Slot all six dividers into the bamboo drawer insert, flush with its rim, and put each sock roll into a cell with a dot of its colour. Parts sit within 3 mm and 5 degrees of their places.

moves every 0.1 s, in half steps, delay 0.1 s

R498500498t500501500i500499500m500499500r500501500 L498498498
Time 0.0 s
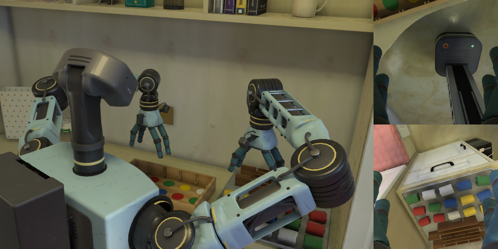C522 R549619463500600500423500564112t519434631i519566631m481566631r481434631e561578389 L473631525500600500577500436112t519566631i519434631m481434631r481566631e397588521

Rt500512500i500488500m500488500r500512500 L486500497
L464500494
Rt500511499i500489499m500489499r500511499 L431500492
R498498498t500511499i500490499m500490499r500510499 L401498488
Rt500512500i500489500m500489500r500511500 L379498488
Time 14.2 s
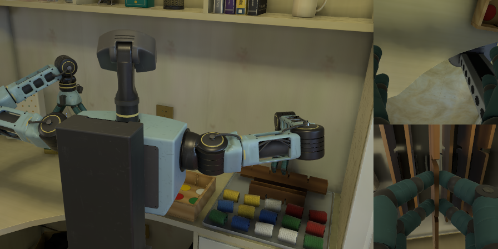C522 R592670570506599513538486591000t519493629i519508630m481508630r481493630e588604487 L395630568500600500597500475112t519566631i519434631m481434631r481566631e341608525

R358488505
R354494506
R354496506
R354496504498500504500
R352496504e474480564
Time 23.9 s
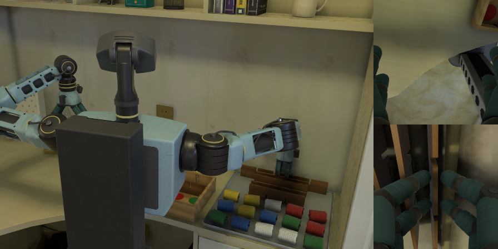C522 R605688590506599513538486592009t519488631i519513631m481513631r481488631e577613513 L395631568500600500597500475112t519566631i519434631m481434631r481566631e341609525

Rt500505500i500495500m500496500
Rt500501500i500500501m500501500
Rt500510495i500485493m500486493r500514493
Rt500519488i500471481m500471482r500528482
Rt500526483i500462471m500463472r500536472
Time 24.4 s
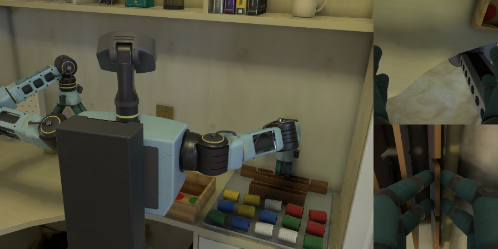C522 R605688590505599512538487592001t519492631i519510631m481510631r481492631e577613513 L395631568500600500597500475112t519566631i519434631m481434631r481566631e341609525

Rt500524484m500464473r500535473
Ri500464472r500534474
Rt500523485
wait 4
R496496500
hold
hold
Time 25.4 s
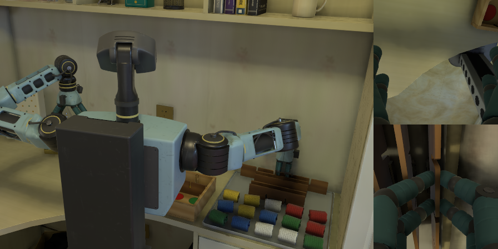C522 R605688590505599512538487592000t519494630i519508630m481508630r481494630e577613513 L395631568500600500597500475112t519566631i519434631m481434631r481566631e341609525

hold
hold
R500476498
R500448498
R498412498
R488392497e509450479
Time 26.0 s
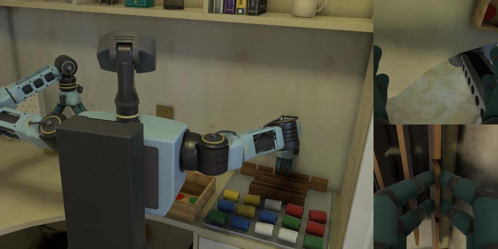C522 R604681590505599512538487592000t519494629i519508630m481508630r481493630e578610512 L395631568500600500597500475112t519566631i519434631m481434631r481566631e341609525

R453408487e516450467
R410438478500500502500e519456459
R382470468e521470455
R367486465e516478465
R363494463
